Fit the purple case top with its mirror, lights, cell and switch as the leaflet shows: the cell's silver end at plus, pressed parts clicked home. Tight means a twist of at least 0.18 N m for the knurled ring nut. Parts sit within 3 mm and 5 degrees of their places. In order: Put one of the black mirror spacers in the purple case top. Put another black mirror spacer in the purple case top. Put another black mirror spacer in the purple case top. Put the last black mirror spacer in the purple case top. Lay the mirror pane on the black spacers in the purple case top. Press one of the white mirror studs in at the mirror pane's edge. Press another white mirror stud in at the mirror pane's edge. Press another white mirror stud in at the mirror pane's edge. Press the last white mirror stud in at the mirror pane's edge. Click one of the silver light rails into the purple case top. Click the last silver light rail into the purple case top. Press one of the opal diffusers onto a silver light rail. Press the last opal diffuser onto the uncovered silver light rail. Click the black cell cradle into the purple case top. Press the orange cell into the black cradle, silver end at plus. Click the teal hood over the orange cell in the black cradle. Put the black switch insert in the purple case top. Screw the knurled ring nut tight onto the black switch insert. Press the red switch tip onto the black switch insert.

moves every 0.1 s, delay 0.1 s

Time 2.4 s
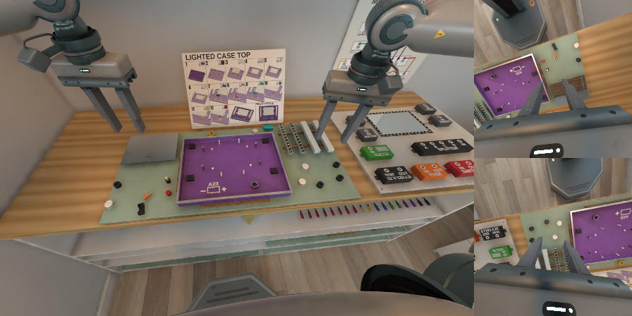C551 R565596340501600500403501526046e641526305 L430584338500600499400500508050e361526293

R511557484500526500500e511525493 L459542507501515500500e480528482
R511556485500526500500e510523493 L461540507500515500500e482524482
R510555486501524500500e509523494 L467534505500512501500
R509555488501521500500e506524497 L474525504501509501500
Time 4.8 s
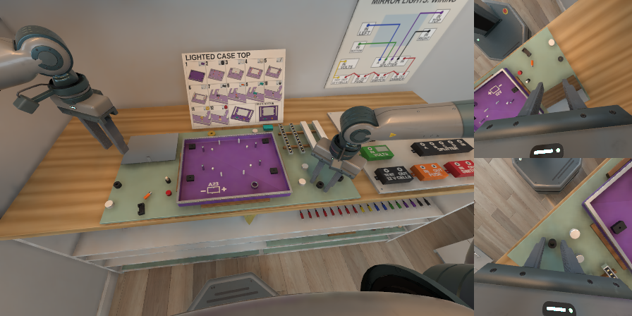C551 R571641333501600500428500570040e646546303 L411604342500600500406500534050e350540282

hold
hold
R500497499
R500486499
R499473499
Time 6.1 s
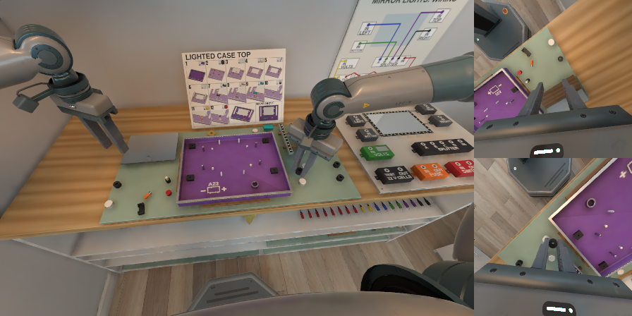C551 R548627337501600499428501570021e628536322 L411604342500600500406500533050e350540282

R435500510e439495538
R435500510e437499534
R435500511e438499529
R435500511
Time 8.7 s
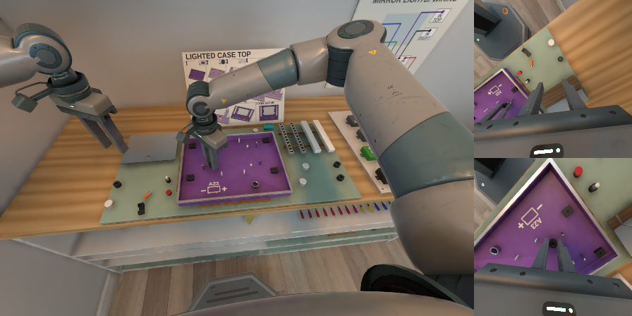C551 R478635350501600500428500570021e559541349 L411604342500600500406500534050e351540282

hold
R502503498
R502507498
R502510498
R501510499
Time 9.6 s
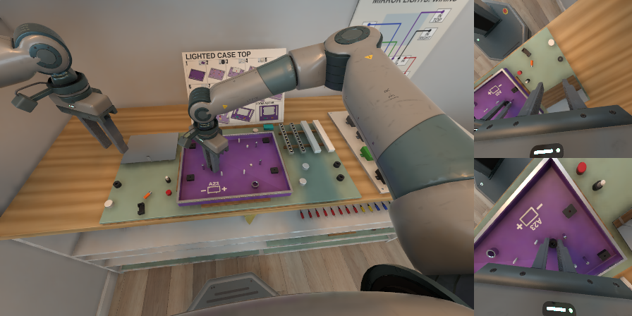C551 R479639349501600500428500570021e559543349 L411604342500600500406500534050e351540282

R501500499500500500511
hold
hold
hold
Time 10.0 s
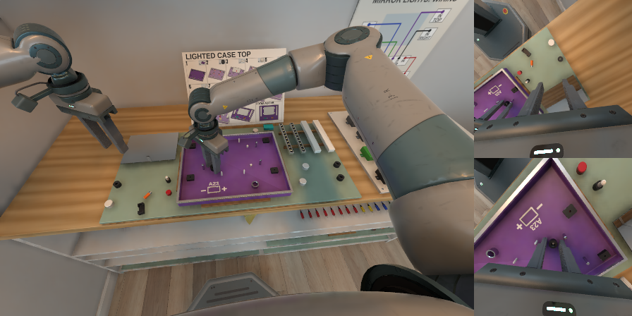C551 R479639349501600500428500570032e559544349 L411604342500600500406500534050e351540282

R501492499
R501479499
R506467499
R516461498
R532467496500500500508
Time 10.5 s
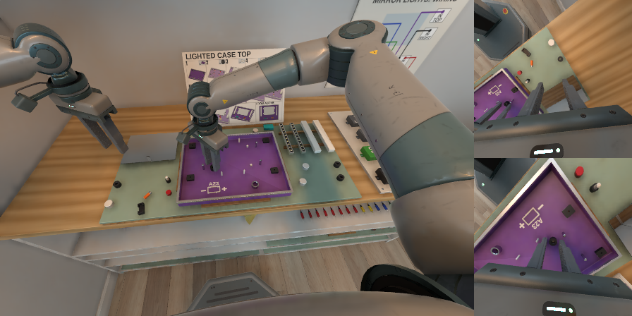C551 R479634349500600500428500570032e560540348 L411604342500600500406500534050e351540282

R548481495e547485494
R560493494e556492492
R565499494e561497489
R566500494e562501486
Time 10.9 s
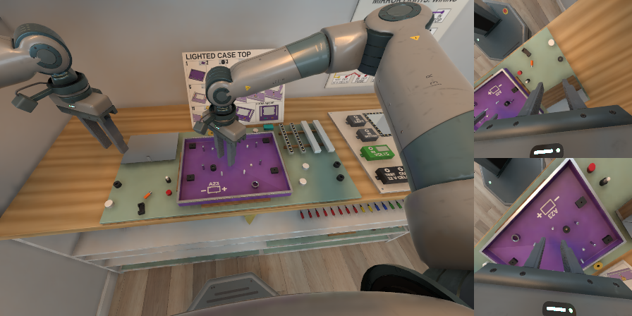C551 R491626348500600501428500570040e576534346 L411604342500600500406500534050e351540282

R565500493e562501482
R565499493e562501478
R566500493e561503474
R566500493e561504470
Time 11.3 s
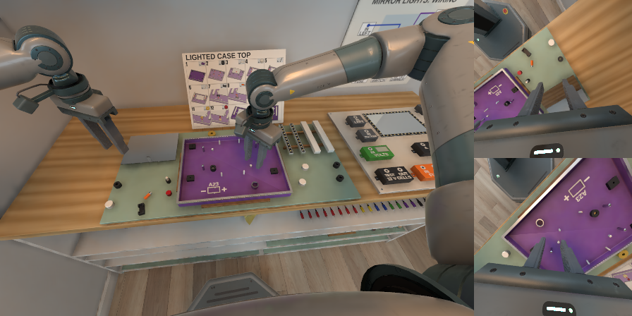C551 R514626346500600501428499570040e599534340 L411604342500600500406500534050e350540282

R566500493e560505466
R565500494e557505463
R565500494e556507459
R565500493e554508455
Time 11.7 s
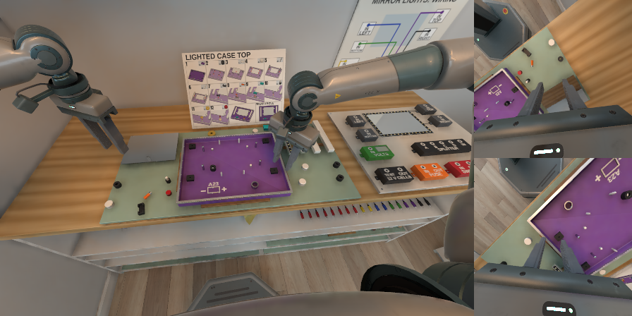C551 R541626344500600500428500570040e621535327 L411604342500600500406500534050e350540282

R565500493e551510452
R565500493e548511449
R565500493e543512448
R564501494e539514447
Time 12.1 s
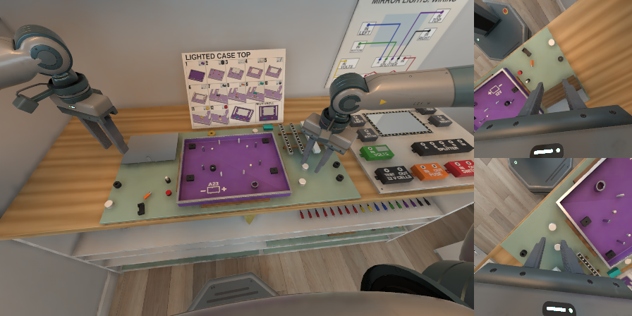C551 R561626342500600500428500570040e641539309 L411604342500600500406500534050e350540282

R564503494e534517447
R554513495e525516458
R536528496
R518536497
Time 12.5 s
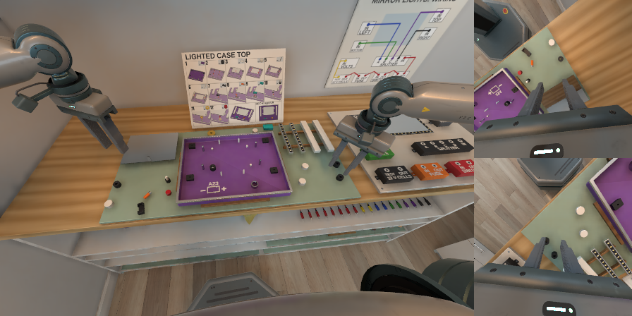C551 R587628340500600500428500570040e654544290 L410604342500600500406500533050e350540282

R506535499
R501523499
hold
R500502499
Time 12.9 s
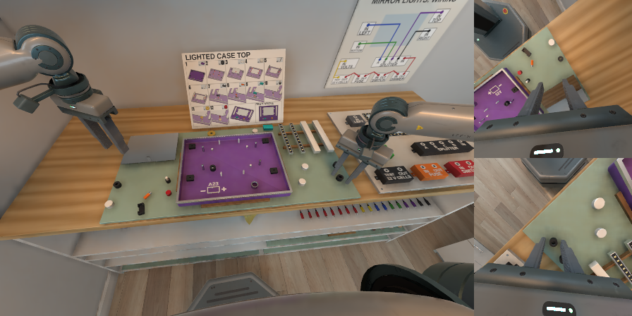C551 R591641339500600499428501570040e655549288 L410604342500600500406500533050e350540282

hold
hold
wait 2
R499499499
R498499499
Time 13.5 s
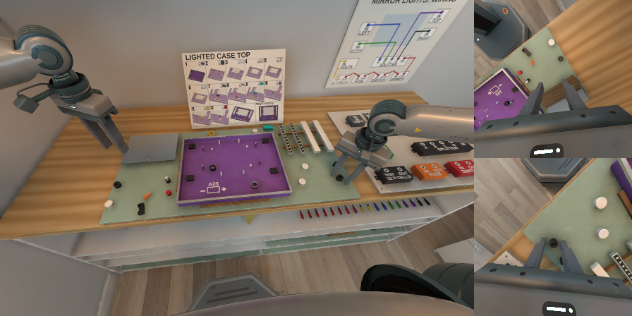C551 R592641340501600500428500570040e655549288 L410604342500600500406500533050e350540282

hold
hold
hold
R500499499500500500460
hold
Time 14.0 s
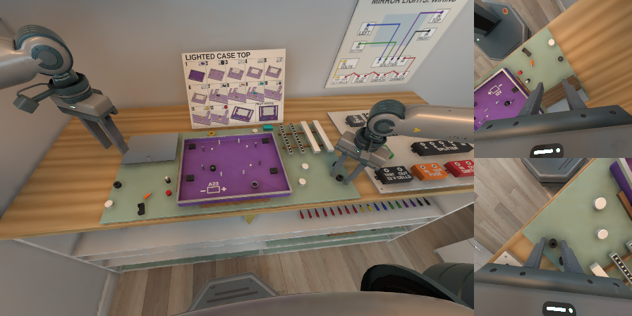C551 R591641340501600500428500570040e655549289 L410604342500600500406500534050e350540282

hold
hold
R500497499
R499486499
R498473499
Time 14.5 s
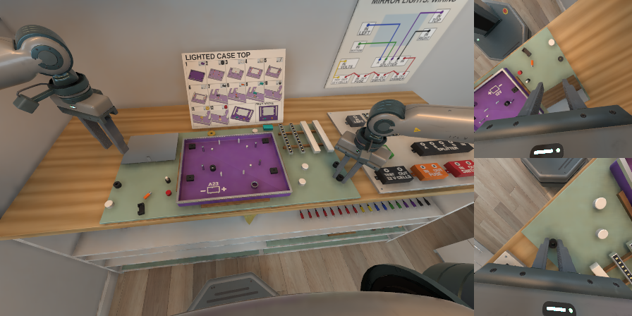C551 R591641340501600500428501570021e655549289 L410604342500600500406500534050e350540282

R491463501
R481461502e493484513
R464472505e482481532
R449486507e471482548
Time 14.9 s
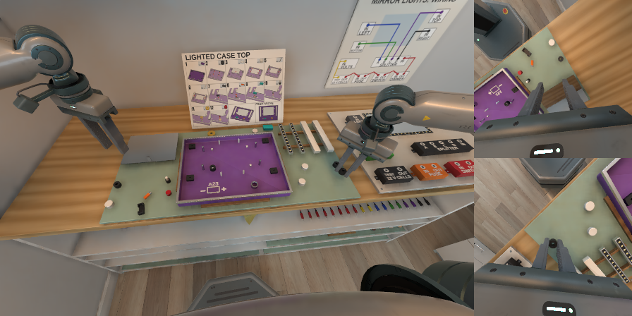C551 R588630340500600500428500570021e654546289 L410604342500600500406500534050e350540282

R439497509e464485556
R436500510e458486557
R436500509e455488554
R437499509e451489551
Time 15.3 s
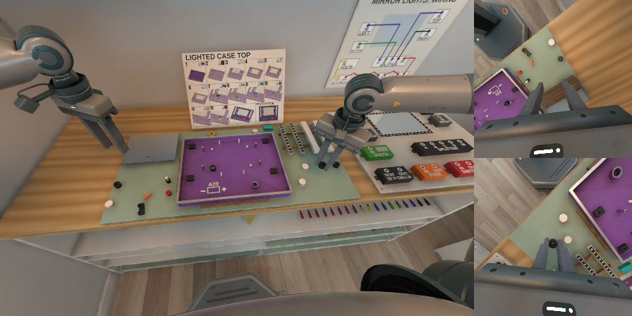C551 R569627343501600500428501570021e642540307 L411604342500600500406500533050e350540282

R437499509e449493548
R437500510e446494545
R436500510e443496542
R436500510e442498538
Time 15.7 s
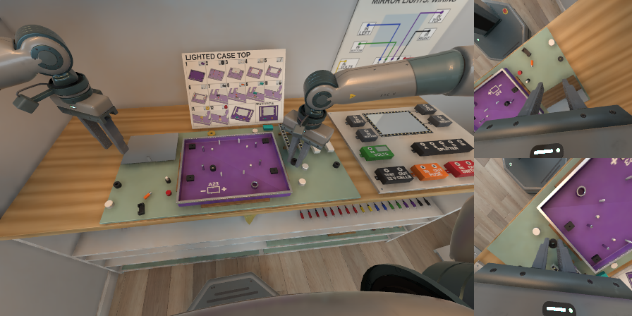C551 R546627347501600500428501570021e624536325 L411604342500600500406500534050e350540282

R437500509e441500534
R440502509e443501529
R451508507e453505522
R464515505
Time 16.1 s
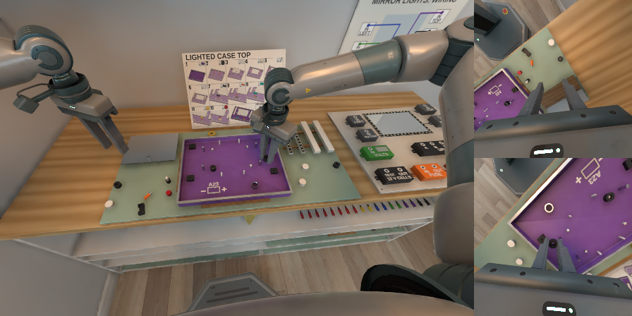C551 R526628351501600500428501570021e603535338 L411604342500600500406500534050e350540282

R480520503
R491521501
R498515500
hold
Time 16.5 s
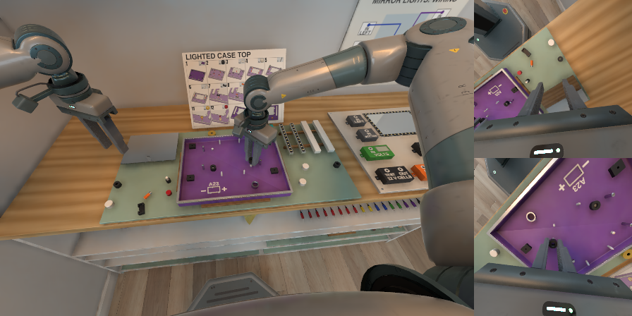C551 R513634353501600500428501570021e593539343 L411604342500600500406500534050e351540282

hold
hold
hold
hold
R501499499
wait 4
R502499499
hold
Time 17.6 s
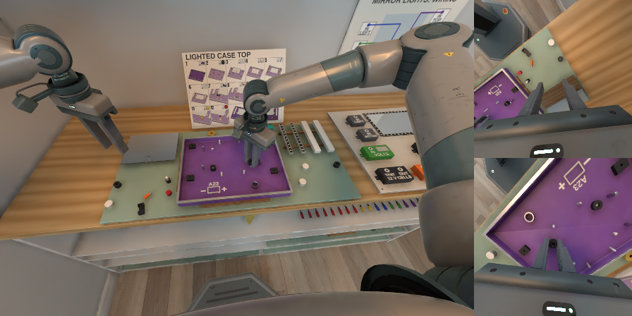C551 R513636353501600500428500570021e593540343 L411604342500600500406500533050e350540282

hold
hold
R501504499
R501507499
R501510499
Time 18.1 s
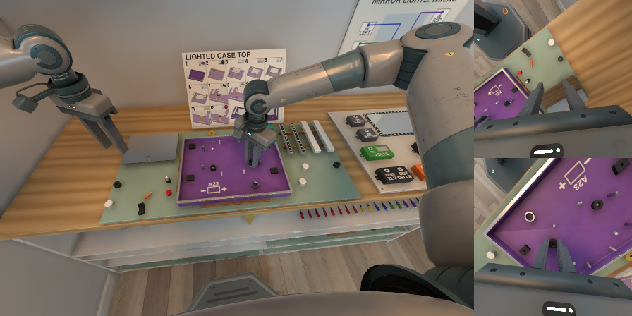C551 R513636353501600500428500570021e593540343 L411604342500600500406500534050e350540282

R500509500
R501507499
R501504499
hold
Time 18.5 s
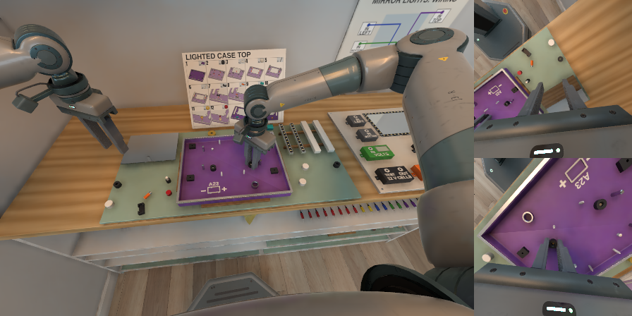C551 R513640353500600500428500570021e593543343 L411604342500600500406500534050e351540282

hold
R501500499500500500511
hold
hold
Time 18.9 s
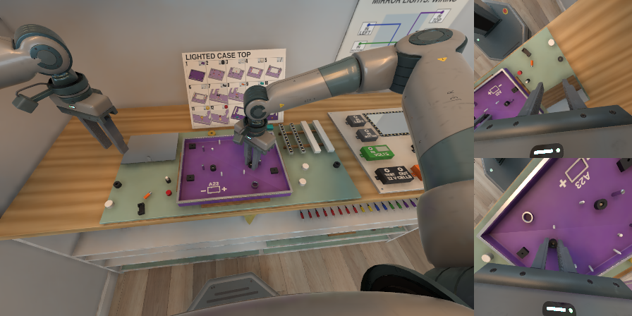C551 R513640353500600500428500570022e592543343 L411604342500600500406500534050e351540282

hold
R501492499
R501479499
R506467499
R516460500e516476491
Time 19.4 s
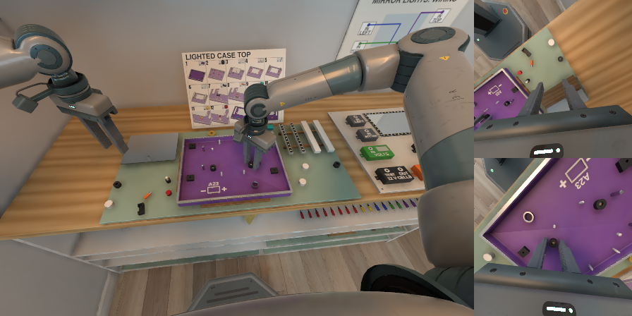C551 R513637353501600500428500570032e593541343 L411604342500600500406500534050e350540282

R532467500500500500508e530479485
R548480500
R561493499
R567499500
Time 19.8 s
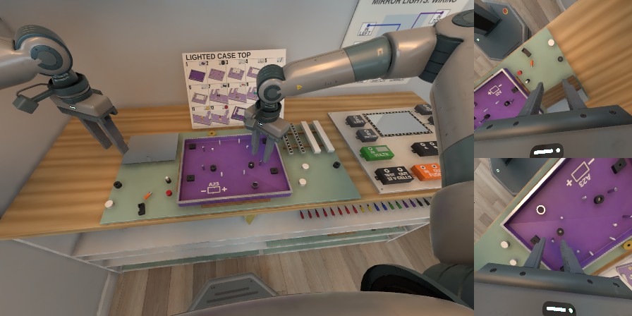C551 R523626353500600501428500570040e604534338 L411604342500600500406500534050e351540282

R568500501e557506465
R567501500e552504463
R566500500
R566501499
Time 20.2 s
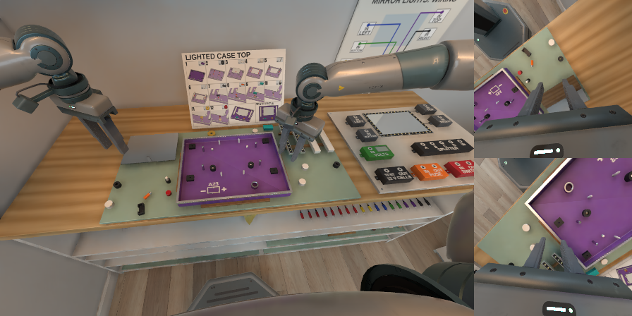C551 R547626353500600500428500570040e624536325 L411604342500600500406500534050e350540282

R566500500
R567500500
R567501500e535509457
R566503500e531508458
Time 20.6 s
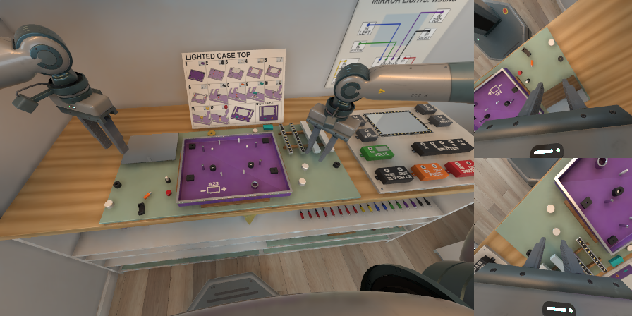C551 R571626354500600500428500569040e641540309 L411604342500600500406500534050e350540282

R556512500
R538528500
R520537500
R507535499
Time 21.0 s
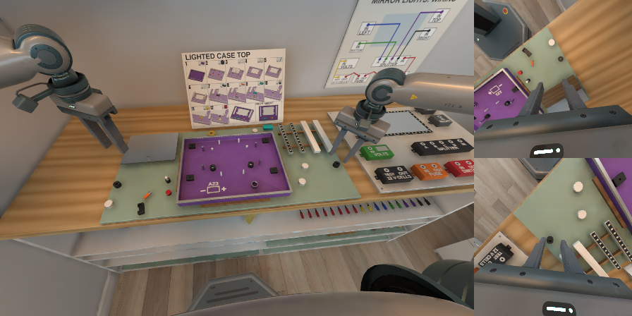C551 R591631354500600500428500570040e651544296 L410604342500600500406500533050e350540282

R501523499
R500511499
R500503499
hold
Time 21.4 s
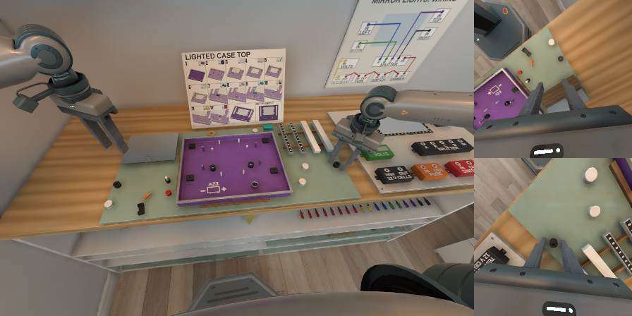C551 R593641354500600500428501569040e650547296 L411604342500600500406500534050e350540282

hold
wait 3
R498498499
hold
hold
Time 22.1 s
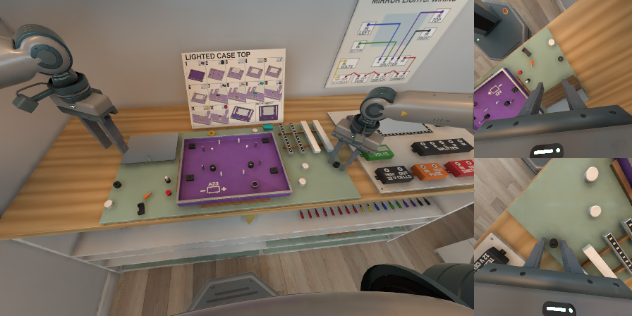C551 R593641354500600500428500570040e650547296 L410604342500600500406500533050e350540282

hold
R499499500
R499499500500500500460
R499499500
hold
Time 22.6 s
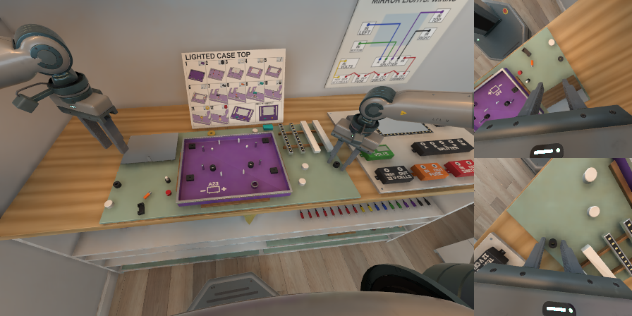C551 R593641354500600500428500570032e650547297 L410604342500600500406500534050e350540282

hold
R500497499
R500485499
R498472500
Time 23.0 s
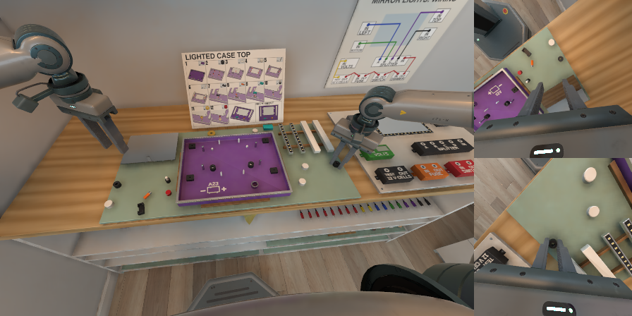C551 R593641354500600500428501570021e650547297 L410604342500600500406500534050e350540282

R489462502e497486504
R477461505e490484515
R460473509e478481531
R446488513
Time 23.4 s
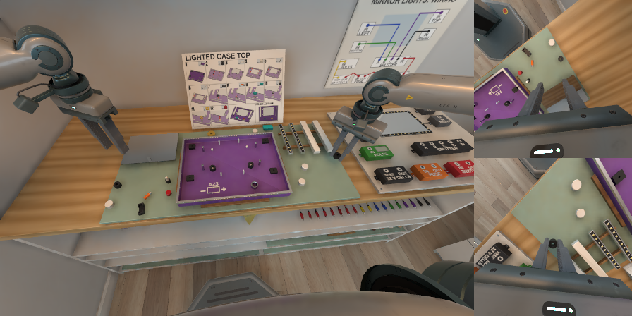C551 R589630356500600500428500570021e649544298 L410604342500600500406500534050e350540282

R438497516
R435499517
R434499516
R434500516e451495545
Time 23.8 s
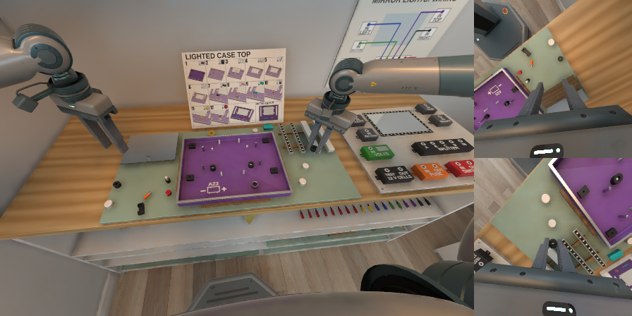C551 R566627362501600499428501570021e636538314 L411604342500600500406500534050e350540282

R435500516e448494542
R435500516e446496539
R435500517e444499536
R435499517e442501533
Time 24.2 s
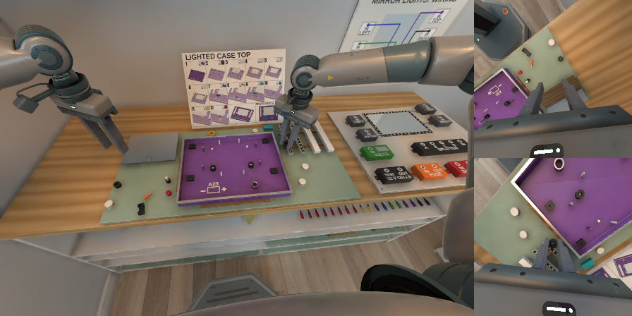C551 R542627368501600499428501570021e618536330 L411604342500600500406500534050e350540282

R435500517e439501530
R437501516
R447507513
R460514509
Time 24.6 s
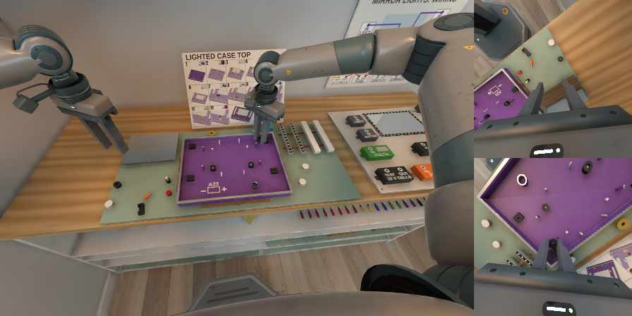C551 R519628374501600499428501570021e596536341 L411604342500600500406500534050e351540282

R477520505
R490521503
R498515500
R500507500
